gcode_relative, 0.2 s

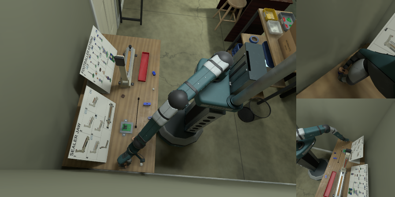R 488 573 837, -16 33 -93, 91 42 0, 10, tips 15 29 124, 15 65 125, 6 43 74. Base. Camera 422 592 1987, -1 -41 -91, -99 -15 7

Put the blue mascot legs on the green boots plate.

G91 G1 X0.2 Y-0.2 Z-1.0 A0.0 B0.0 C0.0 S4.9
M100 (thumb) -0.9 1.3 1.0
M100 (index) -0.9 -2.1 1.1
M100 (middle) 0.0 -0.1 2.9
